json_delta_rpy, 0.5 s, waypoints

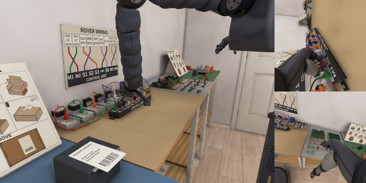R 466 -275 290, -13 32 -94, 92 39 0, 96, tips 15 -12 123, 21 106 124, 4 106 125, -13 107 122, -28 104 102. L 371 489 49, 55 44 -71, -63 78 -1, 2, tips 14 -36 124, 16 -60 126, 7 -45 63, -10 -43 56, -22 -42 51. Base. Camera -440 760 335, 88 -39 -25, -40 -92 2

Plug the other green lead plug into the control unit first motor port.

{"right": {"position": {"x": 0.1, "y": 0.4, "z": 0.0}, "ring": {"ring_x": 0.0, "ring_y": -0.1, "ring_z": 0.0}}, "left": {"position": {"x": -2.4, "y": 4.8, "z": -10.3}, "rotation": {"roll": -3.0, "pitch": -2.5, "yaw": 1.7}, "grip": 0.00, "thumb": {"thumb_x": 5.0, "thumb_y": -35.1, "thumb_z": -17.8}, "index": {"index_x": 5.9, "index_y": 35.8, "index_z": -20.1}, "middle": {"middle_x": 0.0, "middle_y": -0.1, "middle_z": 0.0}, "ring": {"ring_x": -0.3, "ring_y": -0.3, "ring_z": -0.1}, "little": {"little_x": 0.7, "little_y": 0.9, "little_z": 0.8}}}
